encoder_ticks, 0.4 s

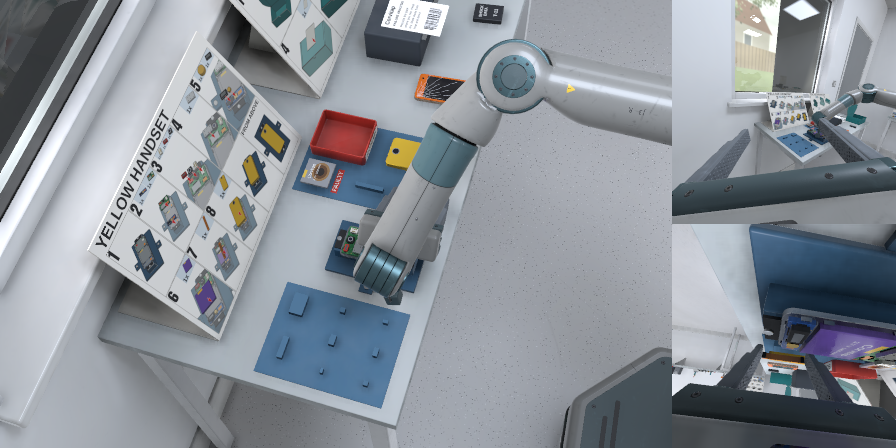R joints 99 6 -127 81 -90 108 -18, 632 -209 24, -3 -81 -59, 100 -4 0, 77. L joints 4 45 52 119 -68 79 -11, 472 464 287, 72 -69 -7, -65 -71 27, 128. Torso joints 596. Base. Camera 444 546 1407, 20 -43 -88, -96 -26 -10
3172,2113,607,2967,1019,3277,1844,77,2094,2563,2638,3397,1270,2950,1921,128,596,0,0,2048

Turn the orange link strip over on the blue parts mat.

3160,2100,595,2954,1013,3285,1846,68,2094,2563,2638,3397,1271,2950,1921,128,596,0,0,2048
